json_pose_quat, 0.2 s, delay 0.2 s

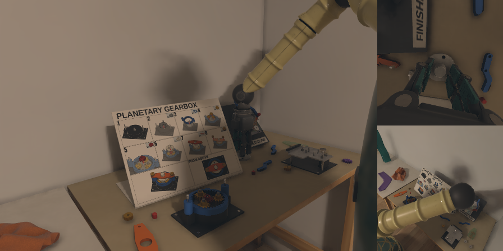R 625 -607 41, 0 -1 -100, -87 49 -1, 40. Base. Camera 198 386 431, 56 -79 -26, -82 -57 -3
{"arm": {"position": [0.625, -0.607, 0.041], "rotation": [0.000, 0.505, -0.863, 0.005], "gripper": 0.040}, "base": [0.000, 0.000, 0.000]}

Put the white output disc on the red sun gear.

{"arm": {"position": [0.626, -0.607, 0.033], "rotation": [-0.001, 0.505, -0.863, 0.005]}}
